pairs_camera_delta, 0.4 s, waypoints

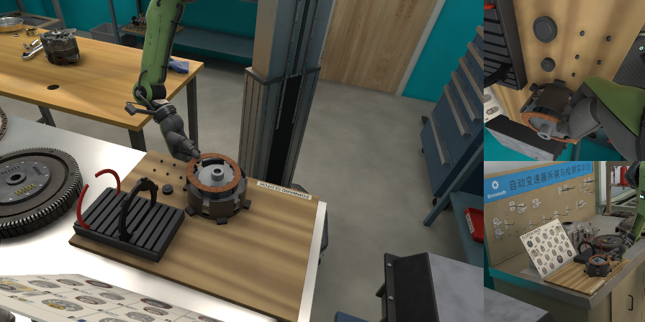R -116 -8 776, 73 46 -51, -2 76 65, 0, tips 15 38 124, 17 51 125, 6 44 64, -10 41 57. Base. Camera 617, 7 -75 -66

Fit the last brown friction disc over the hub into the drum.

position x=+14 y=-3 z=-21 rotation rx=+2.4 ry=+3.3 rz=-4.1 thumb thumb_x=+1 thumb_y=+10 thumb_z=-3 index index_x=+2 index_y=-10 index_z=-4 middle middle_x=+0 middle_y=+1 middle_z=-1 ring ring_x=+0 ring_y=+1 ring_z=-1 | base forward=+0 left=+0 turn_left=+0.0
